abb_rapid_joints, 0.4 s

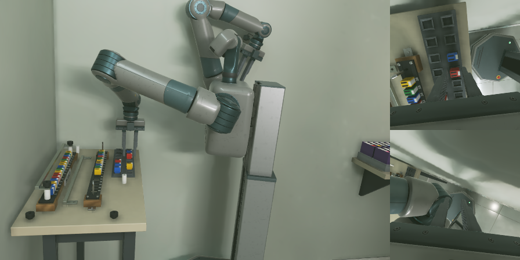R joints 155 -8 16 132 9 92 77, -7 -305 416, 33 -6 -94, -83 -50 -26, 30. L joints 110 6 -117 110 -78 61 23, 480 -45 39, 0 0 -100, -96 -28 0, 37. Torso joints 687. Base. Camera 106 1353 545, 5 -97 -25, -99 -8 9
T_ROB_R: MoveAbsJ [155.1,-7.9,15.7,132.1,8.5,91.6,77.3], vmax, fine, tool0;
T_ROB_R: g_MoveTo 30.5;
T_ROB_L: MoveAbsJ [110.2,6.0,-116.8,110.2,-77.8,60.9,22.6], vmax, fine, tool0;
T_ROB_L: g_MoveTo 36.7;
Set_torso [686.7];
Set_base [0.0,0.0,0.0];

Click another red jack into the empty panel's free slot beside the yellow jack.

T_ROB_L: MoveAbsJ [109.7,5.9,-117.1,110.2,-78.2,60.7,22.8], vmax, fine, tool0;
T_ROB_L: g_MoveTo 0.0;
Set_base [-0.1,0.0,0.0];
